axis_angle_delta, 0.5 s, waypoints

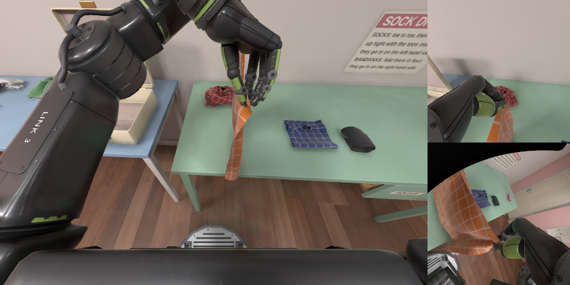R 338 -63 555, -31 -13 -94, 41 -91 -1, 0, tips 15 44 125, 21 52 126, 5 49 125, -12 46 122, -28 49 110. L 669 -84 561, 22 -45 -87, -90 -44 0, 0, tips 19 -43 125, 22 -54 127, 7 -44 124, -13 -47 121, -28 -49 110. Base. Head 0 52. Camera 98 0 720, 61 0 -79, 0 -100 0

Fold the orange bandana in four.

right position: 0.1 2.7 -2.9; rotation: 0.33 -0.61 0.72 10.4; thumb: 0.5 3.5 -1.9; index: -0.2 -2.2 -1.0; middle: 0.0 -0.8 -0.5; ring: 0.0 0.1 0.0; little: 0.0 0.0 0.0
left position: 0.2 2.7 -3.0; rotation: 0.37 0.45 0.81 0.5; thumb: 0.1 -3.4 -1.9; index: -0.3 2.4 -1.1; middle: -0.2 0.5 -0.3; ring: 0.0 0.0 0.0; little: 0.0 0.0 0.0
base: 0.0 0.0 0.0
